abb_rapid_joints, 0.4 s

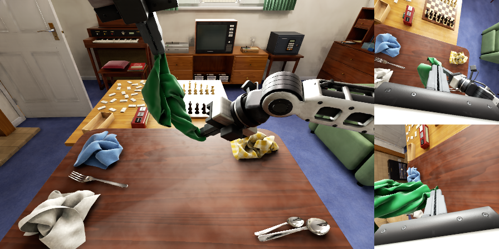R joints 87 46 -87 115 76 -50 73, 473 -45 994, 39 55 -73, 13 -82 -55, 2. L joints 130 30 -93 99 102 -82 72, 462 55 1210, 49 -17 -85, -4 -98 17, 2. Torso joints 396. Base. Head 0 37. Camera 127 0 1283, 80 0 -60, 0 -100 0
T_ROB_R: MoveAbsJ [87.3,46.1,-87.2,115.4,75.8,-50.4,73.4], vmax, fine, tool0;
T_ROB_R: g_MoveTo 1.9;
T_ROB_L: MoveAbsJ [129.8,29.6,-92.7,98.6,102.3,-81.7,71.6], vmax, fine, tool0;
T_ROB_L: g_MoveTo 1.6;
Set_torso [395.9];
Set_base [0.0,0.0,0.0];
Set_head [0.0,37.1];

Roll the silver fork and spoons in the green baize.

T_ROB_R: MoveAbsJ [87.2,46.1,-87.3,115.4,75.7,-50.3,73.4], vmax, fine, tool0;
T_ROB_R: g_MoveTo 34.1;
T_ROB_L: g_MoveTo 4.2;
Set_base [-0.1,0.0,0.0];
Set_head [0.0,37.2];
